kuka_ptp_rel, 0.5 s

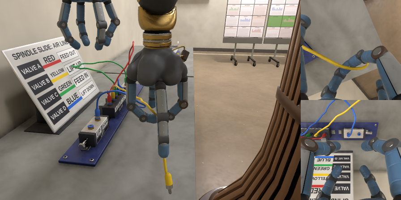R joints -1 71 -76 80 68 -100 32, 639 204 318, 0 0 -100, 71 71 0, 70, tips 0 -44 179, 45 0 179, 0 45 179, -45 0 179. L joints 74 90 -129 131 62 -61 78, 424 366 156, -1 0 -100, -97 -25 1, 0, tips 0 6 161, 115 0 177, 0 -6 161, -115 0 177. Torso joints 554. Base. Camera 359 855 414, 15 -91 -38, -99 -16 0

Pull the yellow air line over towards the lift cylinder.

R: PTP_REL {A1 0.05, A2 -0.01, A3 0.00, A4 0.06, A5 0.00, A6 0.00, A7 0.01}
L: PTP_REL {A1 0.29, A2 -0.51, A3 -0.52, A4 -3.98, A5 1.19, A6 1.83, A7 -3.94}
